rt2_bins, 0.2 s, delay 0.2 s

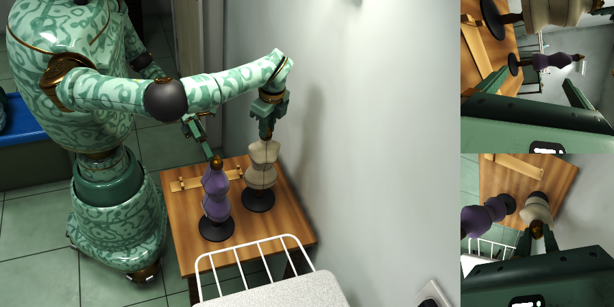R 577 -244 321, 0 -1 -100, 69 72 -1, 24. L 396 -117 128, 35 -94 -2, -32 -14 94, 110. Base. Camera 428 -1039 1093, 4 68 -74, 100 -3 3

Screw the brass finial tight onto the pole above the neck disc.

0 128 128 128 129 128 99 165 128 128 128 128 128 128 0 128 128 128
